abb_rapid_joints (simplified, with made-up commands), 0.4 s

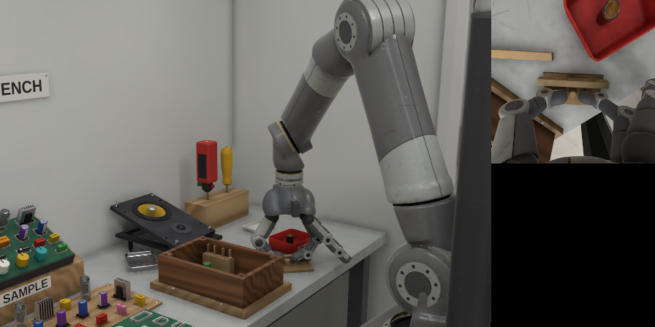R joints -4 15 -28 118 -6 57 83, 477 -162 816, 0 0 -100, -61 -79 0, 17, tips 0 -21 158, 30 124 157, 0 19 160, -30 123 158. Torso joints 573. Base. Camera -342 869 1341, 66 -72 -23, -74 -68 1
MoveAbsJ [-4.1,15.0,-28.3,118.4,-5.8,56.8,82.7], v10, fine, tool0;
g_MoveTo 16.8;
Set_thumb [0.0,-21.4,158.1];
Set_index [30.3,124.4,157.3];
Set_middle [0.0,18.7,159.9];
Set_ring [-30.3,123.4,158.2];
Set_torso [573.0];
Set_base [0.0,0.0,0.0];

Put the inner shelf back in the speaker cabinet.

MoveAbsJ [-3.8,15.9,-28.1,118.9,-4.6,55.3,82.6], v20, fine, tool0;
g_MoveTo 15.7;
Set_thumb [0.0,-18.9,157.8];
Set_index [30.3,124.5,157.6];
Set_middle [0.0,16.8,159.7];
Set_ring [-30.3,125.0,156.6];
